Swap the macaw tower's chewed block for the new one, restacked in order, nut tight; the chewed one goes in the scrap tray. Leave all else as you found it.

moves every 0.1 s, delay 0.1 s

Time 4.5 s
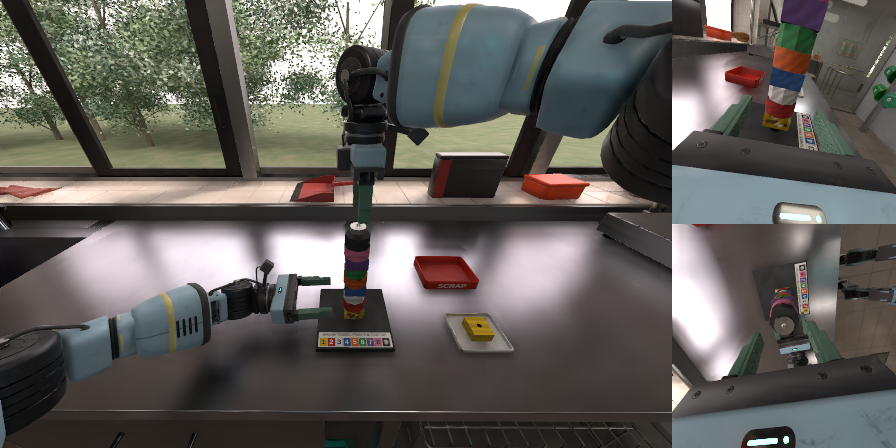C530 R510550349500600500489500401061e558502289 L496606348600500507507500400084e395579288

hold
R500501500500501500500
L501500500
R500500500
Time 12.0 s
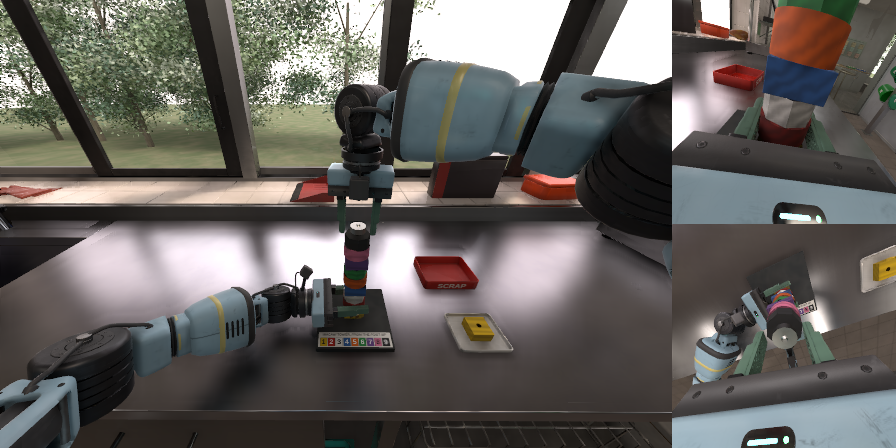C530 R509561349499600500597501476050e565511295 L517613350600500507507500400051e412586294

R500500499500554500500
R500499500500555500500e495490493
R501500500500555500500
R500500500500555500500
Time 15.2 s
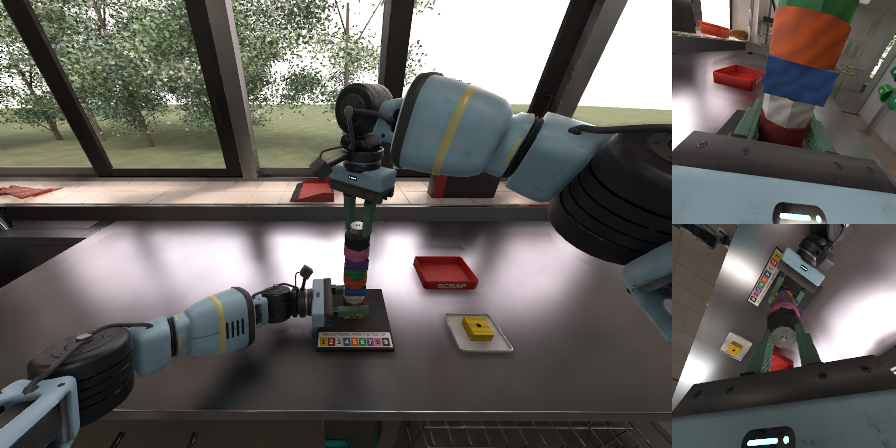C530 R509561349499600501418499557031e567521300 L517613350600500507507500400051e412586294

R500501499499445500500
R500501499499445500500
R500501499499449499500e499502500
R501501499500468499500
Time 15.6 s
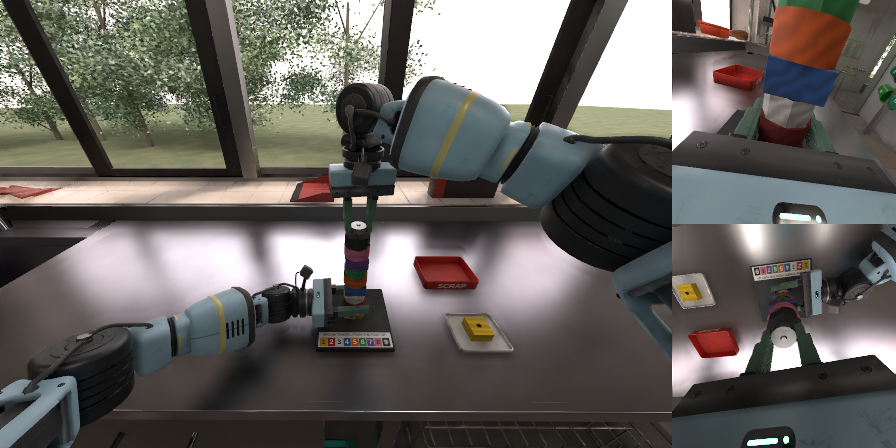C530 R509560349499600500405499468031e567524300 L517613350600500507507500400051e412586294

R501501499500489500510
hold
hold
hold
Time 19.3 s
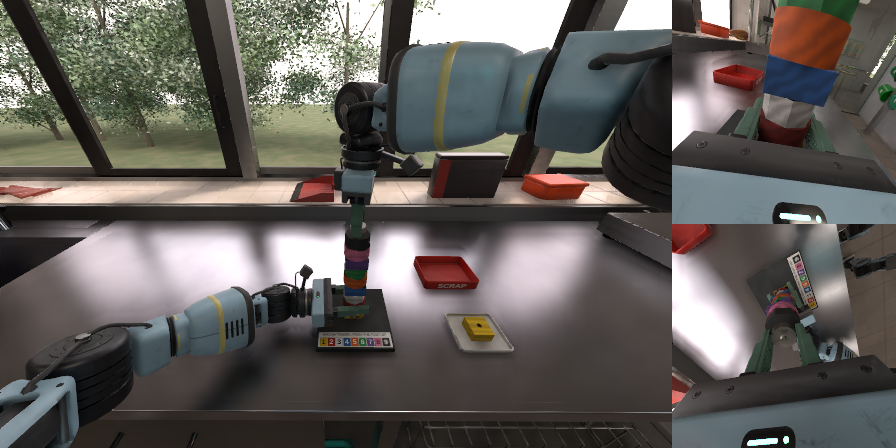C530 R509560349499600500481500402031e560504291 L517612350600500507507500400051e412585294

R501500500500456500500
R501500500500447500500
R500500500500446500500
R500500501500446500500
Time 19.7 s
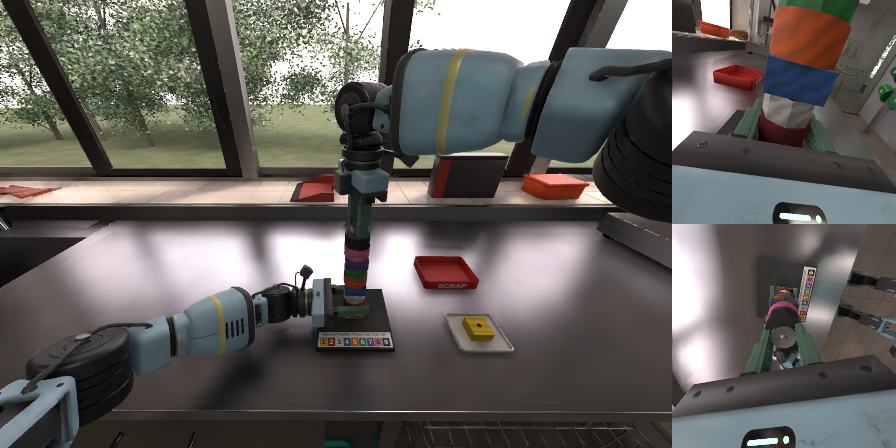C530 R509560348499600500544501410031e563507292 L517612350600500507507500400051e412585294

R500500501500445500500
R500500501500445500500
R500500501500445500500e503506503 L500500500
R500500501500445500500
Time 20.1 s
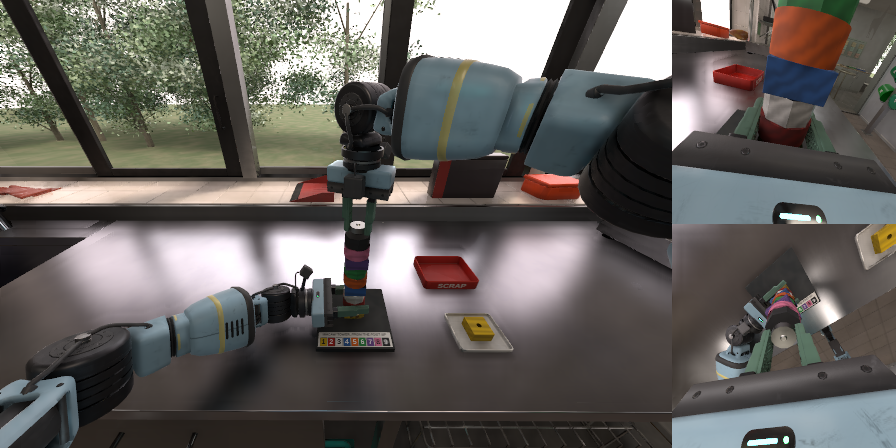C530 R509560348499600500596501472031e565511295 L517612350600500507507500400051e412585294

R500500501500446500500
R499500501500446500500
R499500501500445500500
R499500501500445500500
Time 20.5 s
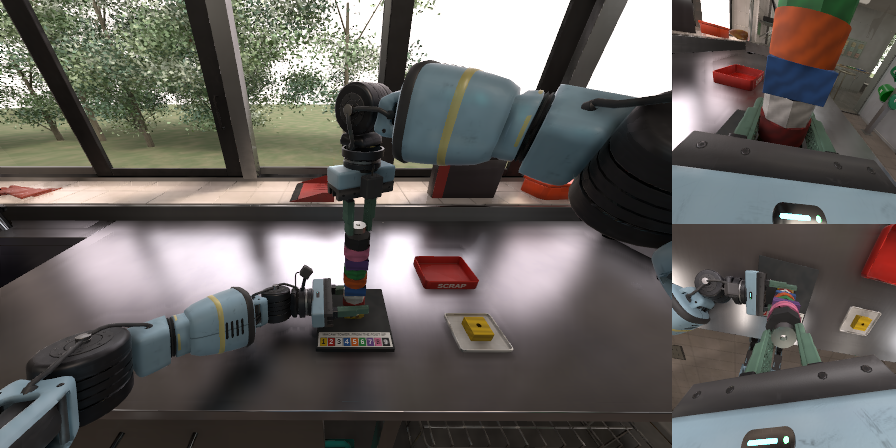C530 R509560349499600500579501561031e566515297 L517612350600500507507500400051e412585294

R499500501500445500500
R499500501500445500500e499505503
R499500501500445500500
R498500500500445500500
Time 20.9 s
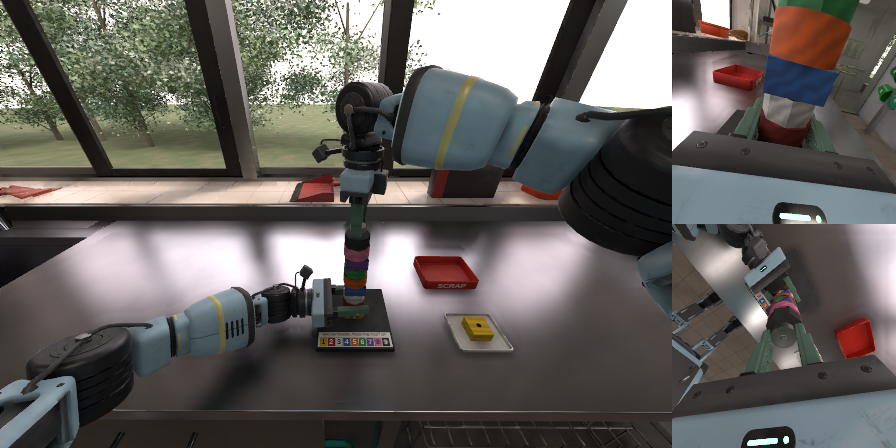C530 R509560349499600500508500600031e567518298 L517612350600500507507500400051e412586294

R498500500500445500500
R498500500500445500500
R498500500499445500500
R498500500499445500500e498503501
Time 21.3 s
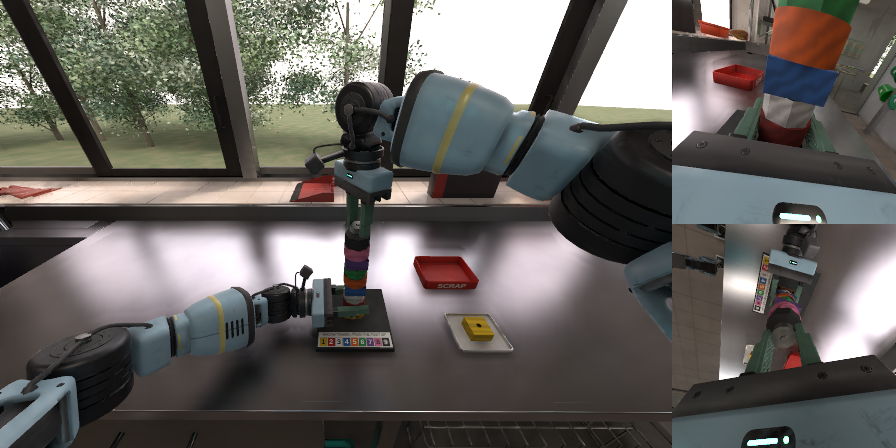C530 R509560349499600500440499580031e567520299 L517612350600500507507500400051e412586294

R499500499499445500500
R499500499500445500500
R499500499500445500500
R499500499499445500500
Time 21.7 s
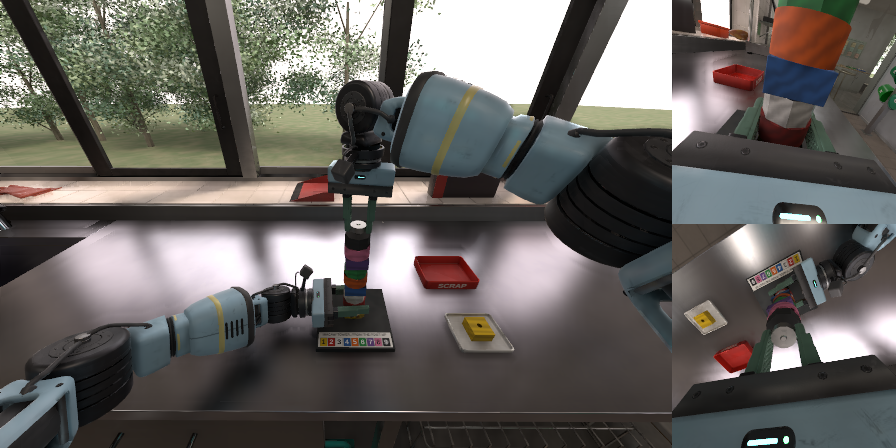C530 R509560349499600500400499498031e567523300 L517612350600500507507500400051e412585294

R499500499499449500500
R499500499500468500500
R500500499500489500510
hold
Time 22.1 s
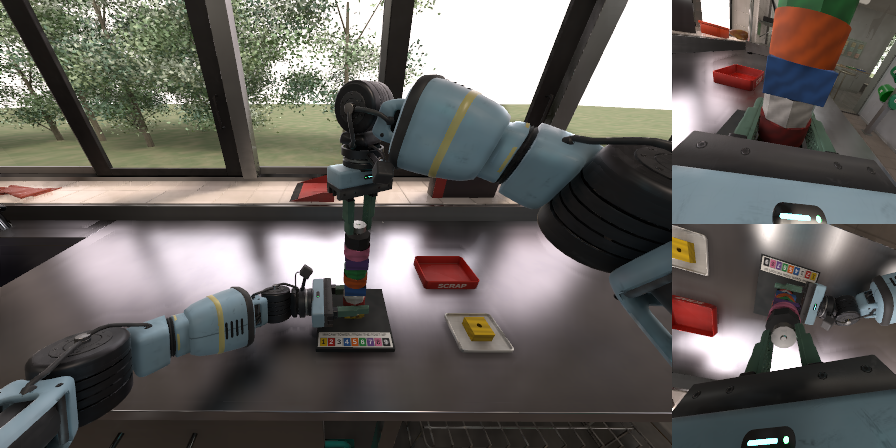C530 R509560349499600500413499451032e567524300 L517612350600500507507500400051e412585294

hold
hold
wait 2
R500500500500523500509
R500501500500546500500e500494498
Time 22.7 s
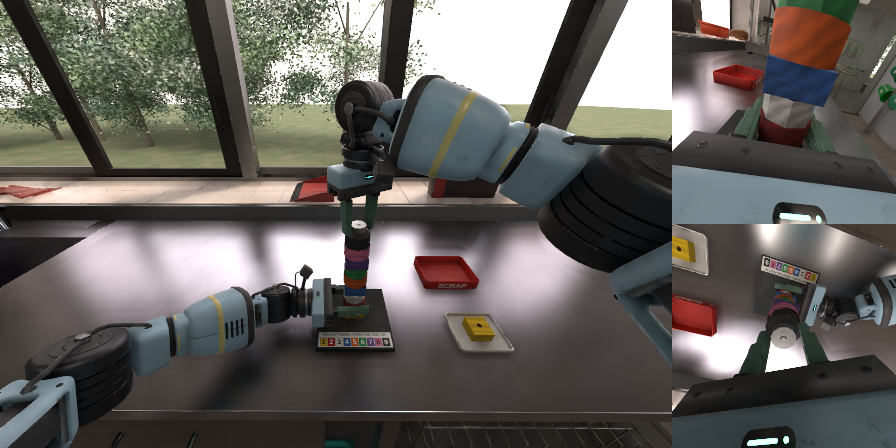C530 R509560348499600500410499455041e567524300 L517612350600500507507500400051e412585294

R500501500500554500500
R500500500500554500500
R500500500500555500500
R500499500500555500500
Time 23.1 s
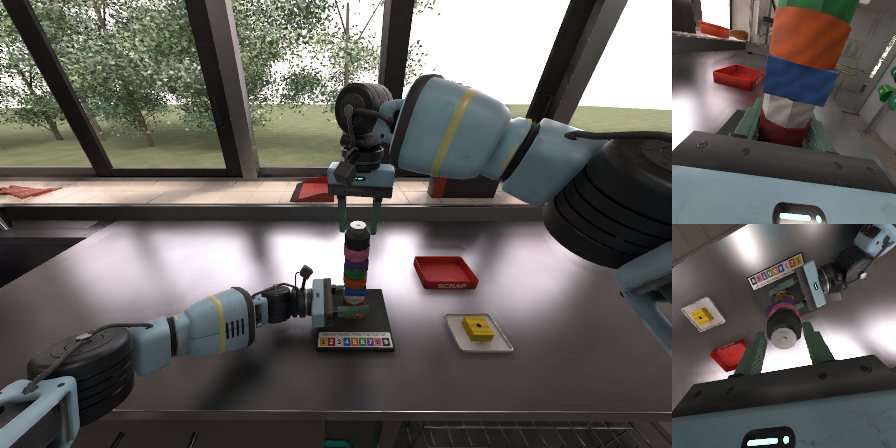C530 R509560349499600500406499535050e567522300 L517613350600500507507500400051e412586294

R500500500500555500500e499491497
R500500500500555500500
R500500500500554500500
R500500500500554500500
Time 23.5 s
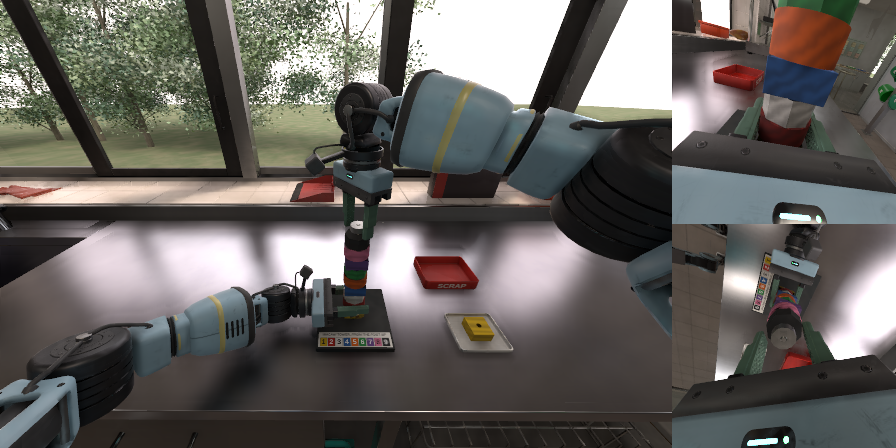C530 R509560349499600500454500589050e567520299 L517613350600500507507500400051e412586294

R500500500500555500500
R499500500500555500500
R500500500500555499500
R500499500500555500500e498491496
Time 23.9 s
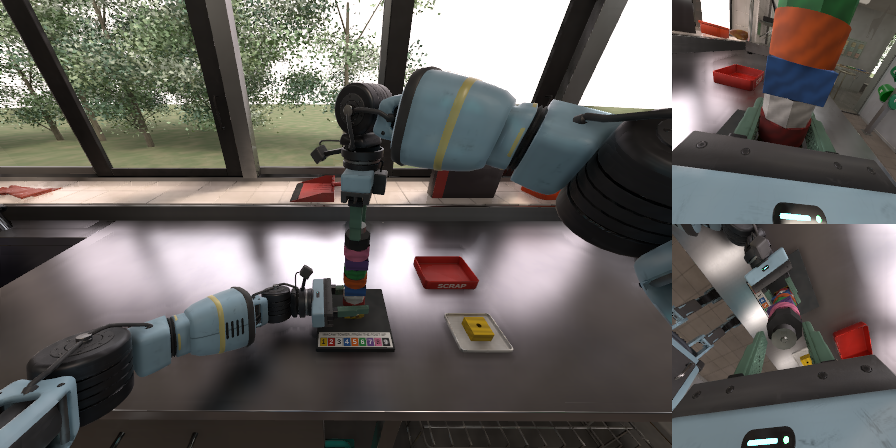C530 R509561349499600500534501594050e567518298 L517613350600500507507500400051e412586294

R500500500501555500500
R500500500500554499500
R500500500500554500500
R500499500500555500500
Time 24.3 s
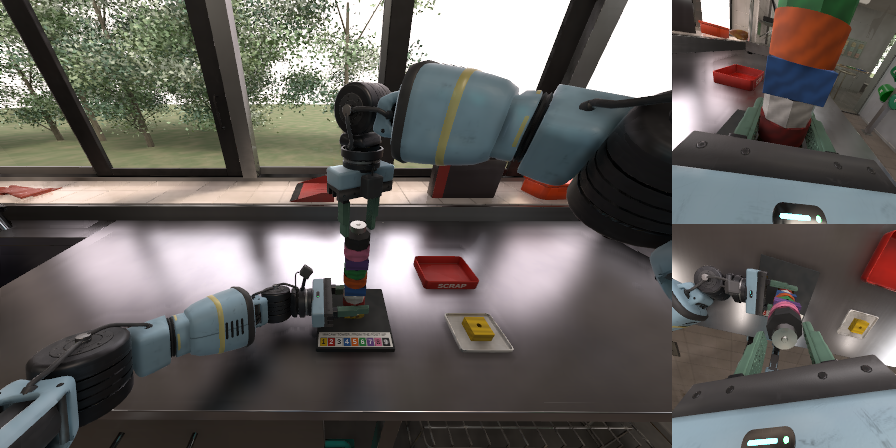C530 R509560349499600500593501538050e565514296 L517612350600500507507500400051e412585294

R500499500500555500500
R500500500500554500500e497490494
R500500500500554500500
R500500500500555499500
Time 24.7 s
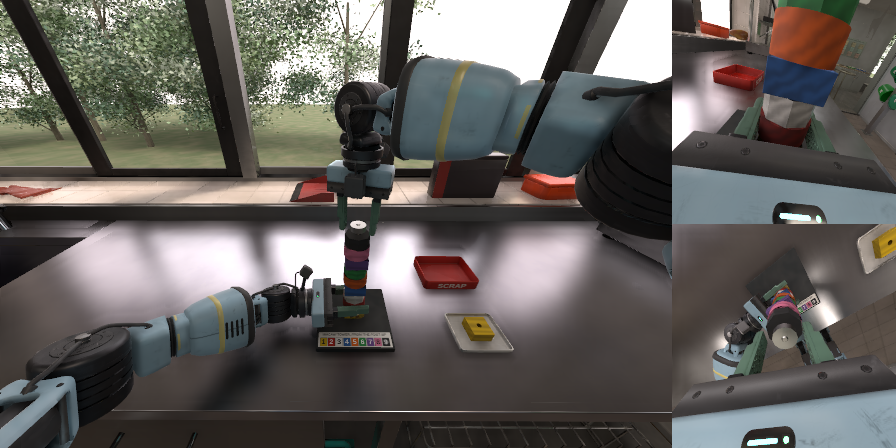C530 R509560349499600500590501457050e564511295 L517612350600500507507500400051e412585294

R500500500500555499500
R500500500500555500500
R500500500500555500500
R500500500500550500460e493490493
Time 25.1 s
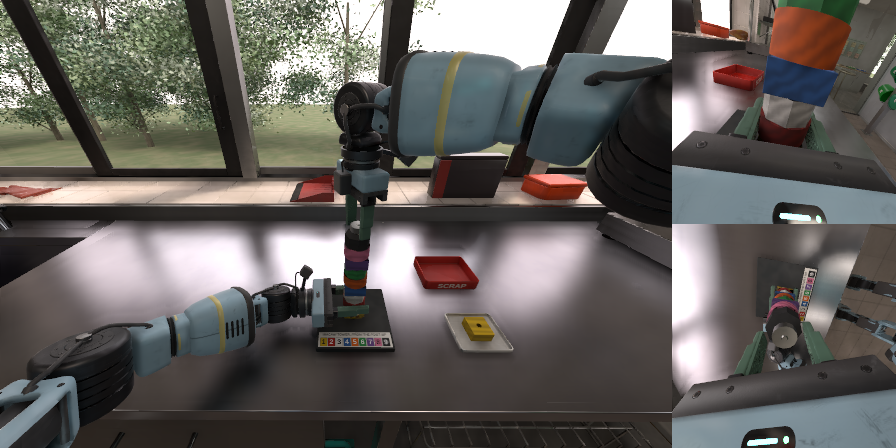C530 R509560349499600500528500404050e562507293 L517612350600500507507500400051e412586294

R500500500500531500460
R500499499500511500460
hold
R500500500500496500500
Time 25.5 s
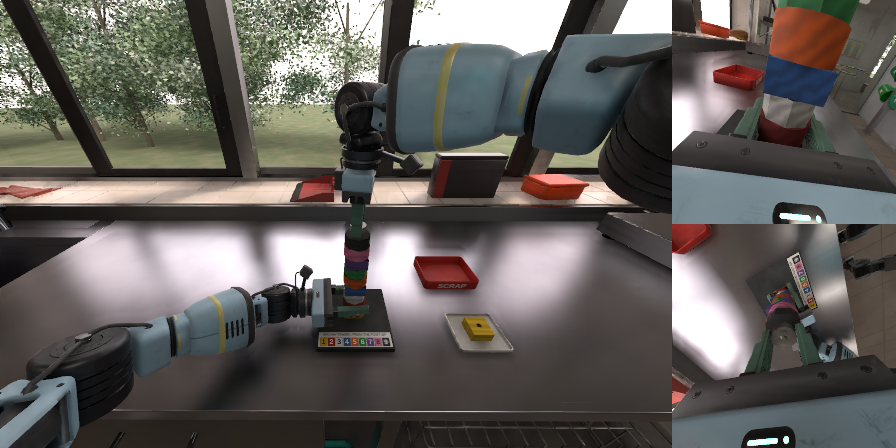C530 R509560349499600500479500402031e561504291 L517612350600500507507500400051e412585294

R500500500500476500500
R500500500500456500500
R500500500500447500500
R500500500500446500500
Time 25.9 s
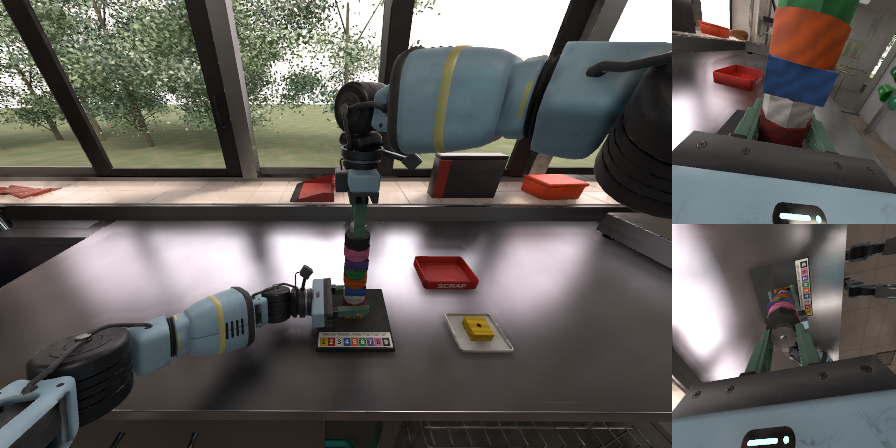C530 R509560349499600500524500403031e562507293 L517612350600500507507500400051e412585294

R500500501500445500500
R500500501500445500500
R500500501500446500500
R500500501500445500500
